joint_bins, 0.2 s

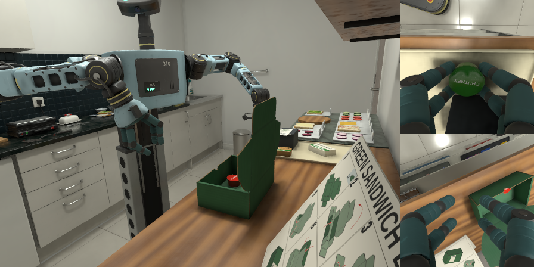R joints 49 85 -49 130 98 -71 -46, 390 -232 1052, 14 38 -91, 0 92 39, 32, tips 19 -24 131, 19 24 131, -19 24 131, -19 -24 131. L joints 57 101 -91 121 77 -59 -51, 298 435 887, 0 0 -100, -27 96 0, 30, tips 19 23 131, 19 -24 132, -19 -24 131, -19 22 132. Torso joints 769. Base. Camera 969 -563 1247, -72 65 -25, 68 73 -6

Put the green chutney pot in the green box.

128 128 128 128 128 128 128 73 128 128 128 128 128 128 128 128 128 128 128 128 131 133 134 134 132 120 127 32 128 127 128 128 130 127 128 130 127 128 126 127 128 128 128 128
